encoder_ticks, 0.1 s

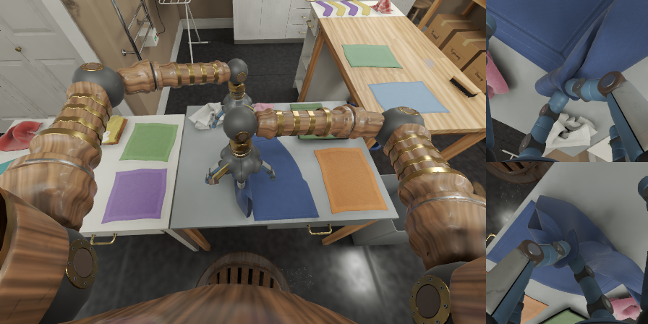R joints 23 71 -94 128 72 -98 97, 427 42 1034, 0 0 -100, 99 13 0, 0, tips 0 -8 178, 116 0 177, 0 12 178, -115 0 177. L joints 26 82 -103 83 83 -76 61, 745 84 954, 0 0 -100, -100 -6 0, 0, tips 0 11 175, 116 0 177, 0 -9 174, -115 0 177. Torso joints 442. Base. Head 5 58. Camera 107 5 1671, 52 5 -85, 9 -100 0
2307,2859,976,3502,2871,933,3151,0,0,-8,178,116,0,177,0,12,178,-115,0,177,2349,2975,877,2987,2993,1183,2744,0,0,11,175,116,0,177,0,-9,174,-115,0,177,442,0,0,2048,2104,2708

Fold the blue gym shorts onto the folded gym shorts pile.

2305,2859,976,3500,2872,931,3152,0,0,24,154,116,0,177,0,-31,141,-116,0,177,2350,2975,877,2988,2993,1184,2744,0,0,-13,158,116,0,176,0,23,147,-116,0,177,442,0,0,2048,2104,2708
